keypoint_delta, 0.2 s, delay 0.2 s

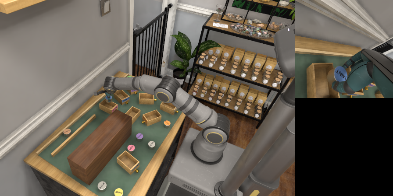R -165 848 911, 1 100 1, -21 -1 98, 20, tips 13 17 104, 13 61 105, 6 37 53. Base. Camera 939, 5 68 74, 100 -7 0

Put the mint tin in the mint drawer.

R503500504495500514502500484t501517496i502483496m500500500 B485419501
